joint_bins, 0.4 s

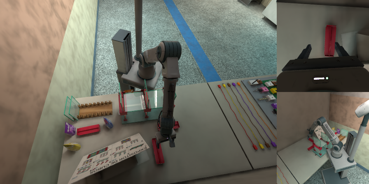R joints 49 37 -13 103 24 21 -28, 375 -504 976, 20 -30 -93, -78 -62 3, 82. Torso joints 594. Base. Camera 278 -688 1825, -21 48 -85, 92 39 -1

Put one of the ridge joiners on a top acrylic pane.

152 148 145 121 142 106 121 190 128 128 128 128
